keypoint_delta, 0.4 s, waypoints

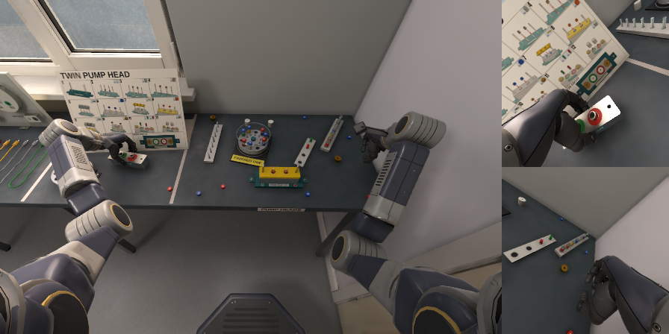R 364 507 438, 0 100 -2, 24 2 97, 5, tips 17 32 107, 18 62 108, 6 43 74, -9 40 66, -21 39 59. L -460 594 508, 1 100 -2, -22 -1 -98, 38, tips 15 -20 124, 24 -73 125, 6 -73 125, -10 -40 61, -21 -40 55. Base. Head 0 52. Camera 635, 0 79 61, 100 0 0

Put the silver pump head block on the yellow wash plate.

R502500498501499505498499496t500501499i500500500m500500500l500500500 L551440489501500516495500488t505457482i497524493m500522491r500500497l500500497 B501500500
